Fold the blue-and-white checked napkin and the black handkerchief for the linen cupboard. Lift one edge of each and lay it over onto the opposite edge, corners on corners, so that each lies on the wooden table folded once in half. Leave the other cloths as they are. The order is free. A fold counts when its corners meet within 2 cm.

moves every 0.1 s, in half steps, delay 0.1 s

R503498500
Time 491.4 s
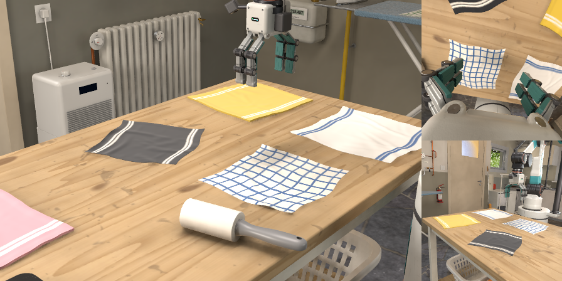C523 R530592557500600500567500574120e626478508

R503492500
R503476500e499482501
R503462500e499464501
R503456500e496456502
R503462500e494458503
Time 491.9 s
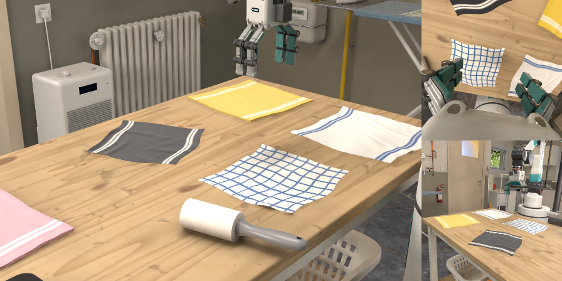C523 R530586557500600500567500574120e626474508

R503474500e494472503
hold
hold
hold
hold
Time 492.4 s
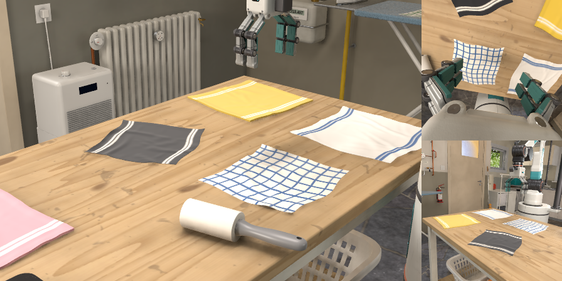C523 R530582557500600500567500574120e626468508

hold
R532506519500500500487
R559518536500500500471
R574524547499500499500
R577530549499500499462
R576534551
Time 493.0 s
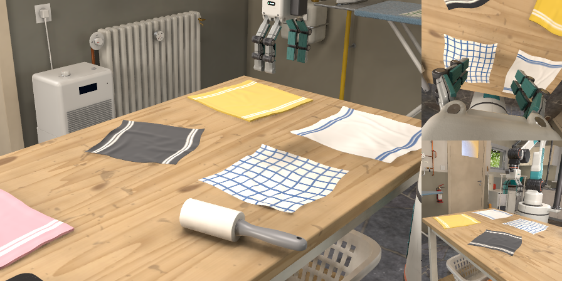C523 R539585562500600500567500575104e628468507

R576536551500500497485
R573542551
R568550550500498497479
R563558544
R554566536500500497491
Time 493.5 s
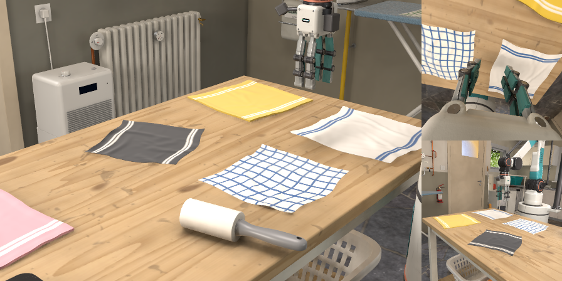C523 R560598577501600498566501575049e626468511

R526574513
R494576489501500496500
R464560459
R445536438500498497500
R439516430499498499500
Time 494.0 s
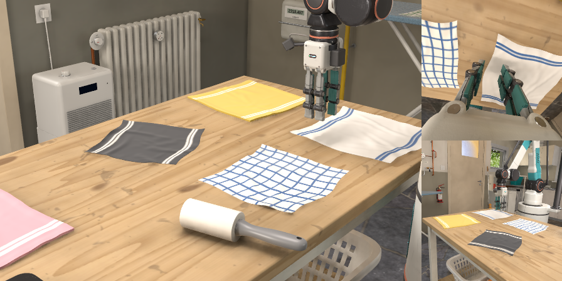C523 R565616580503600498566500575040e612472525

R438506432
R447500440497500500500
R461498453
R479496475
R494496492
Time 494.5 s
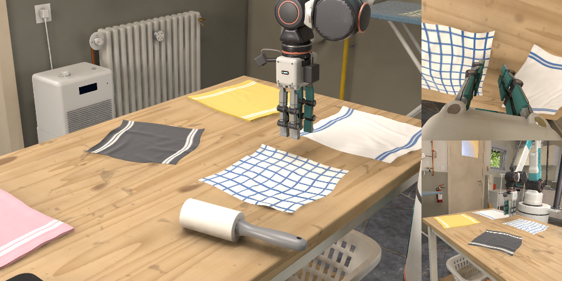C523 R548621561505600497565499576040e604473523

hold
hold
hold
hold
R504496501
R504494501
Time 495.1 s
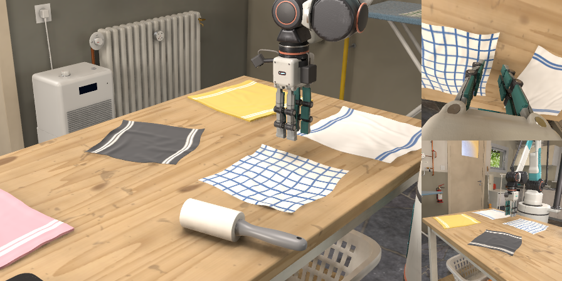C523 R547620560504600496565500576040e604473523

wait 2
R503498500
hold
R504508501
R507526501503500503500
R506540503504502504500
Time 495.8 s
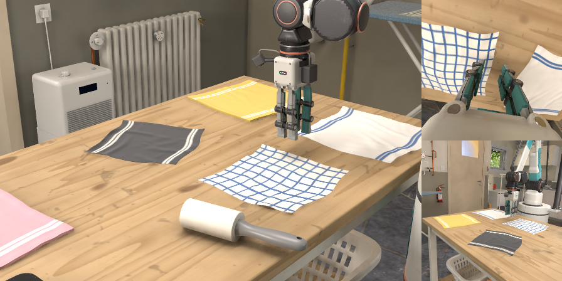C523 R547621560504600496565500576040e604473523

R504544501503502506500
R504540501503500506500
R504528501
R503514500501500501500
R503506500
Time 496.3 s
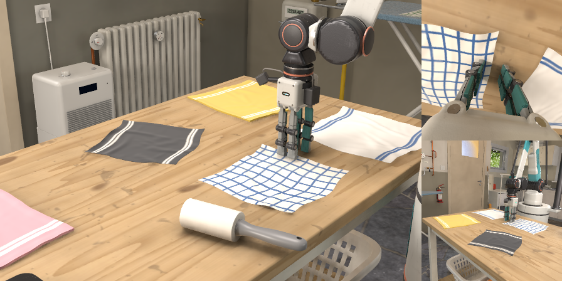C523 R548632561500600499566500575040e595478530

hold
hold
R500504497501500499492
R497504494501500499484
R495502493
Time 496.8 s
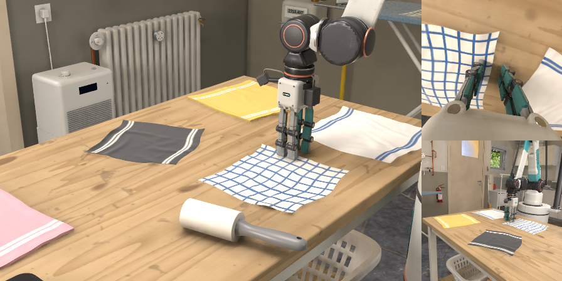C523 R548632561499600499566501575040e595478530

R497502492501500499475
R498504493
R497504492500500500494
R494504489
R494502489
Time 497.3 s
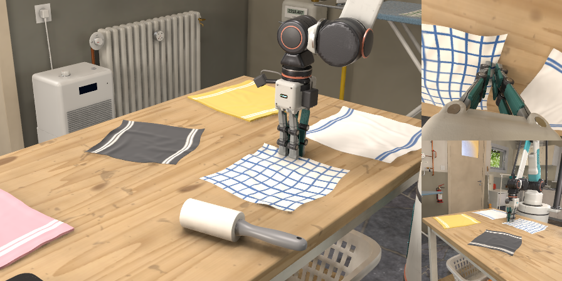C523 R546632559499600499566501575007e593478529

R497502492501500499495
hold
hold
hold
hold
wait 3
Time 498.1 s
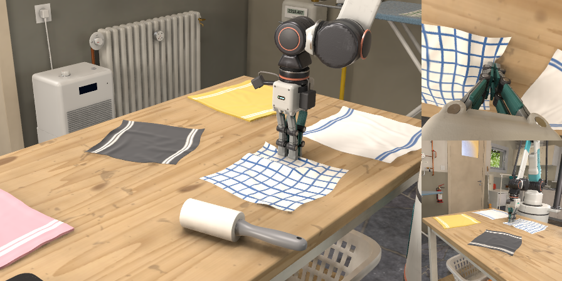C523 R545633557500600500566500575002e593478528

hold
hold
hold
R500492492508492494500
R497484483519484488500
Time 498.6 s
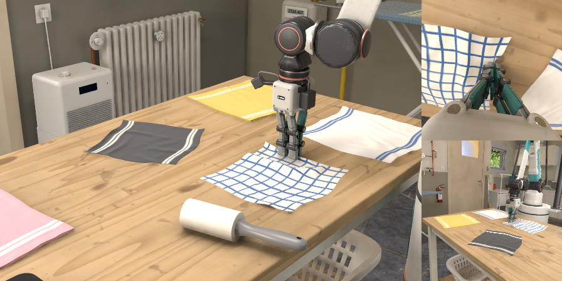C523 R545632557501600501566499576002e593478528

R495480479525482485500
R496482480525480485500
R497484483524478486500
R496486480522478488500
R496488478519476488500
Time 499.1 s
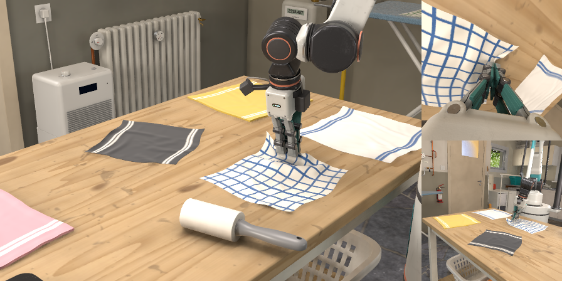C523 R543628552512596525548473583002e591477519

R496492478519474488500
R498494476517472488500
R495496473515472490500
R492498468512476487500
R489498462512484484500
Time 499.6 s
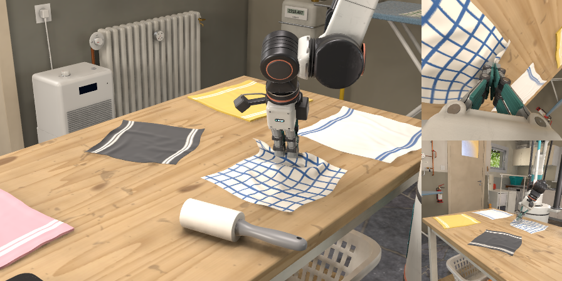C523 R541627544514589544522454586002e586478511

R484500458515502490500
R481500458518518498500
R479500461517526502500
R479500464514530502500
R475500466511532502500
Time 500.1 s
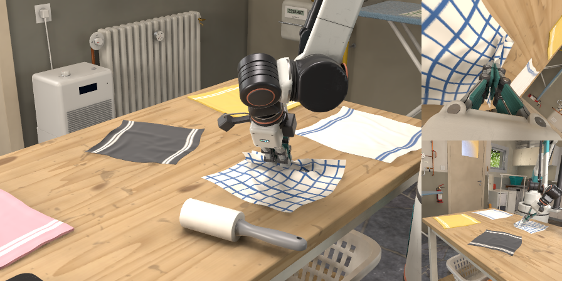C523 R536627533524580555527440575002e576484503

R472498469509530505500
R482498481504518504500
hold
hold
hold
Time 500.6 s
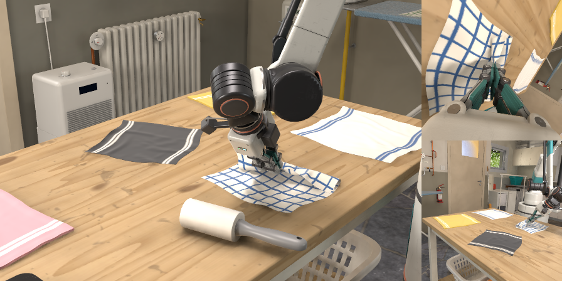C523 R531627528532578554541437566002e570488499

hold
hold
R488496489497512503500
R471496478495520506500
R459498473492518509500
R457498473492514509500
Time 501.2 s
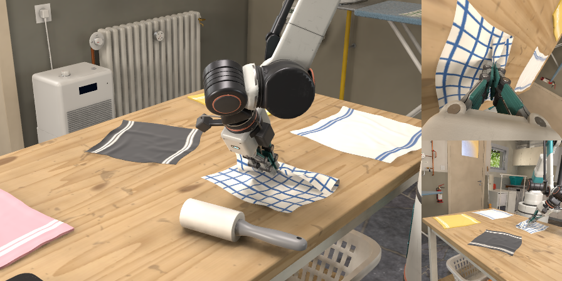C523 R527627525534580550547439564002e569488500

R457500476495508506500
R460504479496502504500
R470506483
R481504488
R491502495499500501500
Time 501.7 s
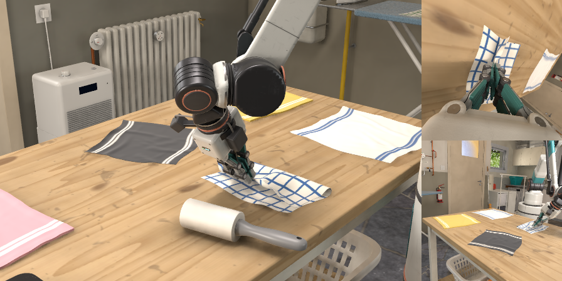C523 R516628519533583544554445563002e566491499

hold
hold
hold
R503496500500500500518
hold
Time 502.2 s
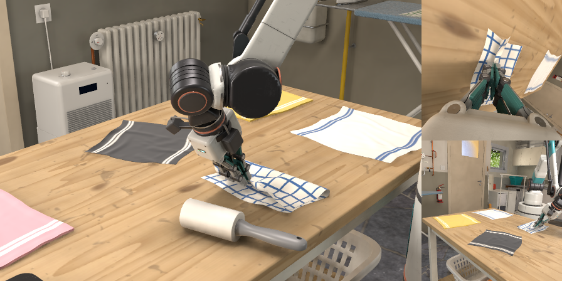C523 R514629518533584544554445564002e565491498

R503498500
hold
hold
hold
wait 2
R497484492495500506497
